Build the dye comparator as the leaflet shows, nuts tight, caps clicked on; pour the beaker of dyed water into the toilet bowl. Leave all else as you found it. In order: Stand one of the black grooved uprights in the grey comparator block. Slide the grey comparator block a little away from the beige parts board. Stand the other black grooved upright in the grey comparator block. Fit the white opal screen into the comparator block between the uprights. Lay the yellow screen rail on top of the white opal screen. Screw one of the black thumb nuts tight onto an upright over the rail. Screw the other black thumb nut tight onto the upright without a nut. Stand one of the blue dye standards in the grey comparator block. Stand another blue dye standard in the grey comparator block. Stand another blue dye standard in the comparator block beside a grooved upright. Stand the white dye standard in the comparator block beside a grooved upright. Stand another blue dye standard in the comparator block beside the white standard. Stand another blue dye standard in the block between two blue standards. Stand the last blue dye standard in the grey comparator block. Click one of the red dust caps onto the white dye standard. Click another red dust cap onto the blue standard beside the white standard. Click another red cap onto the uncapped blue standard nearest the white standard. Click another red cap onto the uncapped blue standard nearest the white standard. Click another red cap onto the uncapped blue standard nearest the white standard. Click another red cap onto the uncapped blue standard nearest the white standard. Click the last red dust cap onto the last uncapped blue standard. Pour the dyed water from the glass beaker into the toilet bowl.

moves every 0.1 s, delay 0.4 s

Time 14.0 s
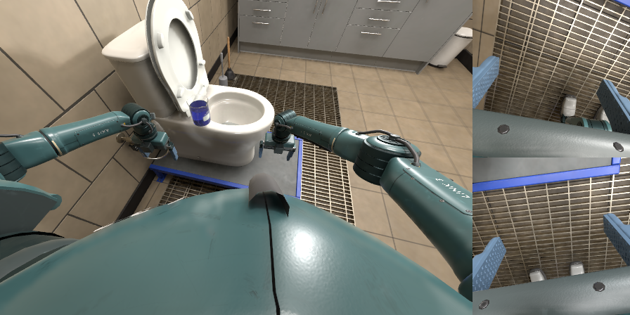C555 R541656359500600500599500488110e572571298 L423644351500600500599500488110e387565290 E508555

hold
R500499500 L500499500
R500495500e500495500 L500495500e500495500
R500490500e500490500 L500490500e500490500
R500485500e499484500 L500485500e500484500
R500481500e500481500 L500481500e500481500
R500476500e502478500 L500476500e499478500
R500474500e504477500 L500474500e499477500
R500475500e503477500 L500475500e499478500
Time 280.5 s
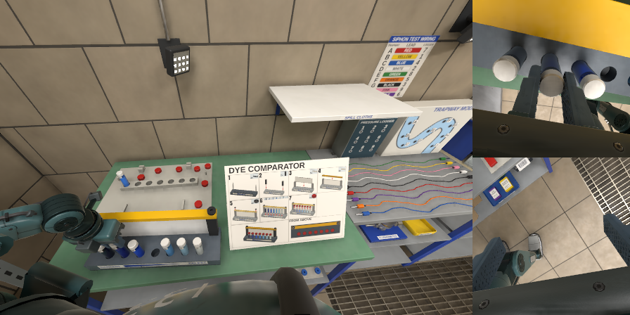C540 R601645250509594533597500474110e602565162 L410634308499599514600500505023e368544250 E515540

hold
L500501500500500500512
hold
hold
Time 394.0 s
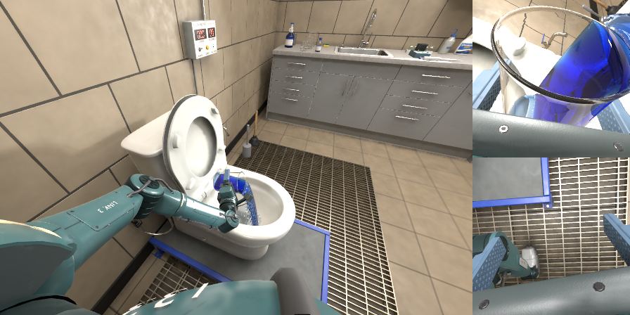C540 R601645250509594533597500474110e603565162 L492643384500510600525596491089e443583314 E515540

L504493498504500512500
L504493498505500511500
L505494498504500511500
L505494499504500511500
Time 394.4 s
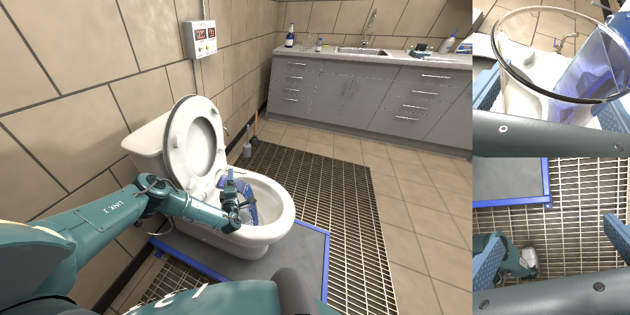C540 R601645250509594533597500474110e603565162 L494641383499503600506600497089e446583314 E515540

L505494499504500511500
L506494498504500511500e502502499
L506494497503500511500e502503499
L506495498503500511500
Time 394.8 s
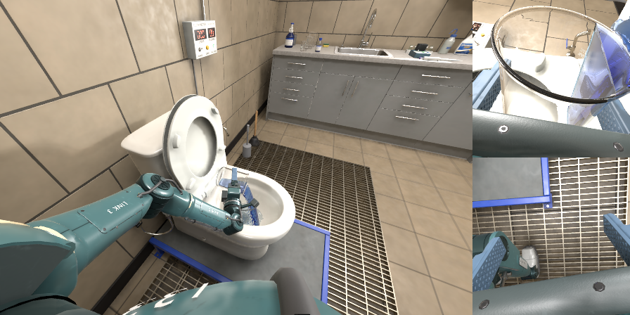C540 R601645250509594533597500474110e603565162 L496638383499498600489599502089e449583314 E515540

L506495498504501510500
L505496498504500510500
L503497499503500506500
hold
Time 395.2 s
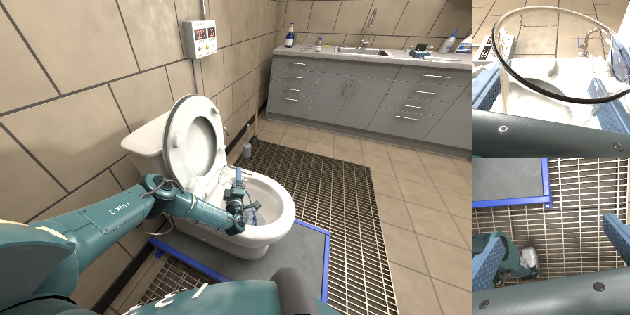C540 R601645250509594533597500474110e603565162 L498635382500493600474596507089e450583314 E515540

hold
hold
hold
L497503501497500495500
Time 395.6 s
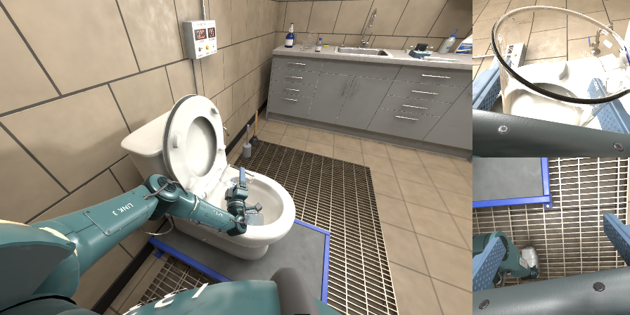C540 R601645250509594533597500474110e603565162 L500634382502488599463592512089e452584314 E515540

L493507502493499489500
L491509503492499485500
L492508503494500484500
L493507502495500484500
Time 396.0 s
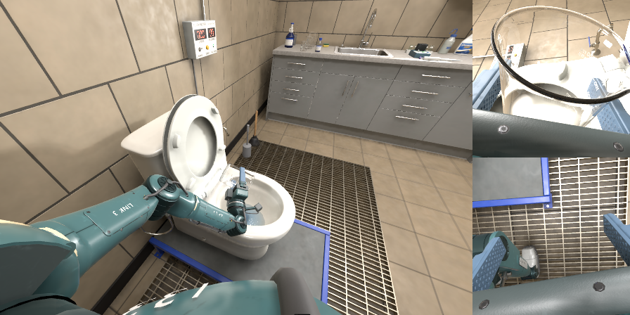C540 R601645250509594533597500474110e603565162 L500634382502488599464593511089e452584314 E515540

L493506502494499485500
L493505502493499485500e491497503
L494505502493499484500e490496503
L494503502493499483500e489496503
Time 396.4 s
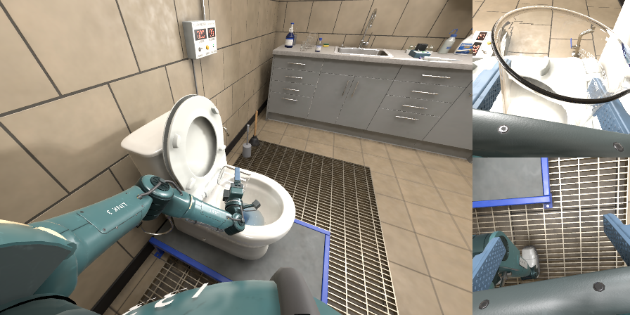C540 R601645250509594533597500474110e603564162 L497638383500498600484599502089e449584314 E515540

L495503501493499483500
L496502501494499483500
L496502501494499483500
L496502500494500483500
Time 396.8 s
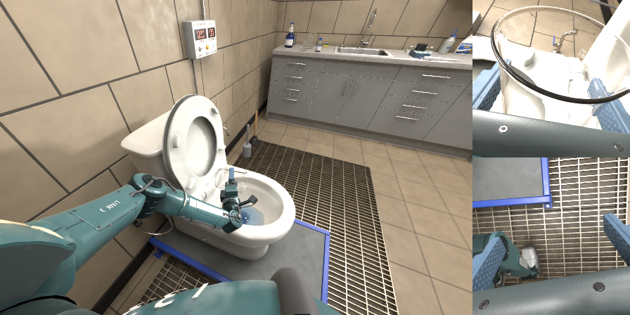C540 R601645250509594533597500474110e603564162 L494640383499508600508599493089e444583314 E515540

L495501499494499483500
L494501496494499482500
L493501494493498482500
L492501492493498482500e481495499
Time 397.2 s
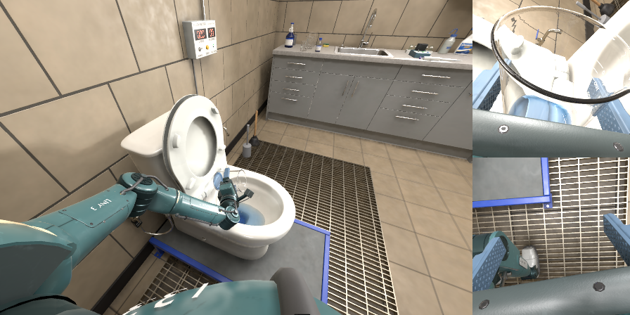C540 R601645250509594533597500474110e603564162 L492641384500517599532593484089e439582315 E515540

L492501490492498482500
L490502488491498482500
L489502487491498482500
L489501485491499481500
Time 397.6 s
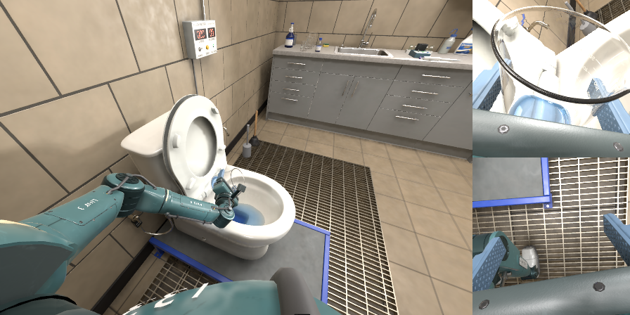C540 R601645250509594533597500474110e603564162 L490642382504525597556580477089e432582314 E515540

L490501484492499481500
L490500484493499480500e476496491
L490500485495498480500e478497490
L489499485496498479500e478498488
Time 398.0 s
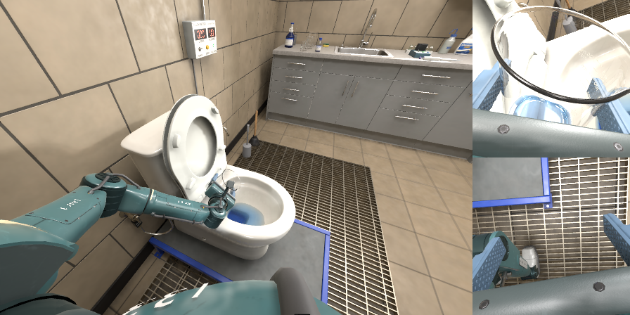C540 R601645250509594533597500474110e603564162 L486642377509535593575559470089e423580312 E515540

L489499485498499479500
L488501485500499479500
L487504485501499480500
L485511487501499485500
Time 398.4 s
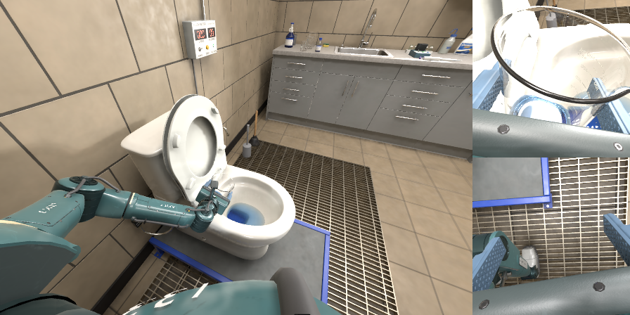C540 R601645250509594533597500474110e603564162 L482642371518539590589532468089e412578308 E515540

L484518490501499491500
L487520494
L492517497
L497512499
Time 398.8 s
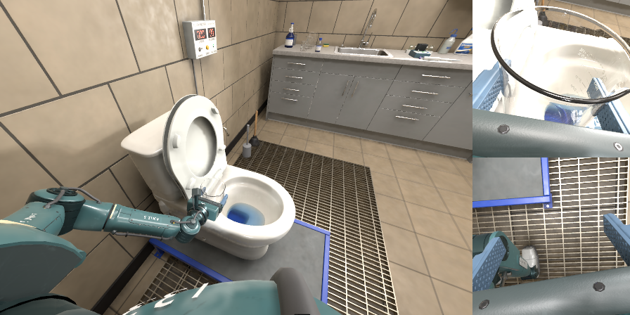C540 R601645250509594533597500474110e603565162 L477643365527534590595508469089e404580302 E515540

L499509500
L500505500
Le502499503
hold
